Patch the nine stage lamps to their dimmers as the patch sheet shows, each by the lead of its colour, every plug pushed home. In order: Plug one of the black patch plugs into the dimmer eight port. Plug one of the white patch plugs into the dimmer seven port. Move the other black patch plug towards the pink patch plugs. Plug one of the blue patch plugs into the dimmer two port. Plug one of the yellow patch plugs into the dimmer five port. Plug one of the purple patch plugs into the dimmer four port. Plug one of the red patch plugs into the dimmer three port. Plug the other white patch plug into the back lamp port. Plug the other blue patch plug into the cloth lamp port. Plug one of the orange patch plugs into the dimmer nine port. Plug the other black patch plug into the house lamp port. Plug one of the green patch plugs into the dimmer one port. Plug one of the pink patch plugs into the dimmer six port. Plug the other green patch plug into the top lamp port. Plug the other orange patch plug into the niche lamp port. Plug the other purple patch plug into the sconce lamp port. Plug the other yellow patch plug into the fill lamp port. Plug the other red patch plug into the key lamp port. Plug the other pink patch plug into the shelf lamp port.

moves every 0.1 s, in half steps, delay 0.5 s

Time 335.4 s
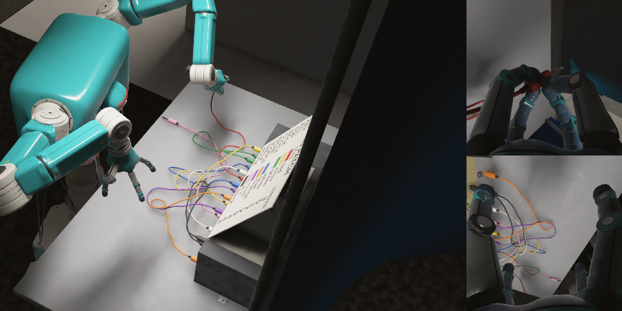C548 R466805487517599497445512582126t500427623i573500623m500573623r427500623e403764443 L531830626540570559469449581009t500506620i517500624m500484624r495500618e502751653

L528496460498556499500
L528500460500556500500
L530504461500558500500
L531506459498558499500
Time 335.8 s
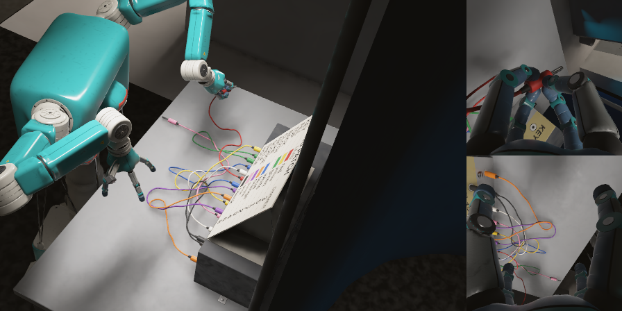C548 R467804487517599497445512582126t500427623i573500623m500573623r427500623e403764443 L537828616561570537506449586009t500506620i517500624m500484624r495500618e501748655

L534512458498558499500e504516526
L536518457499556497500
L539524456498556499500
L541534457500548500500
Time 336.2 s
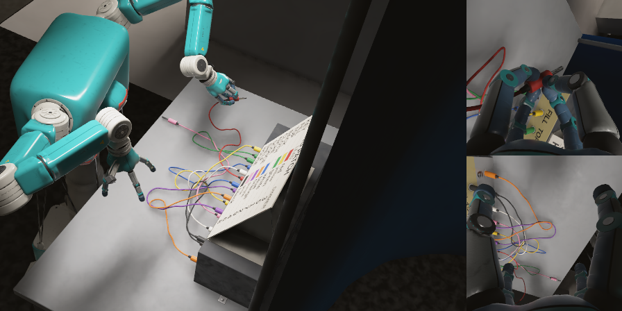C548 R467805487517599497445512582126t500427623i573500623m500573623r427500623e403764443 L543829607571570508541449576009t500506620i517500624m500484624r495500618e501749661

L545548456500528500500
L542556459
L532548472498502499500
L519534486
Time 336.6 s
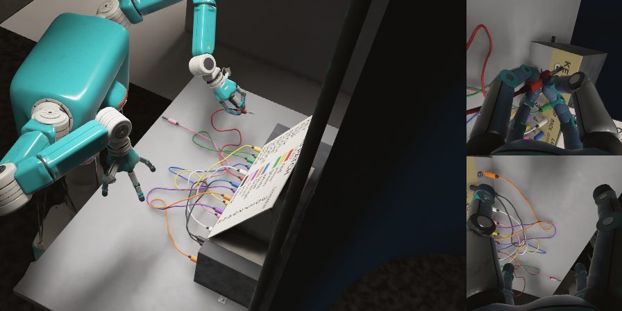C548 R466805487517598497445512582126t500427623i573500623m500573623r427500623e403764443 L552834595568569475571449549009t500506620i517500624m500484624r495500618e503754666

L506514496
hold
R498498499
hold
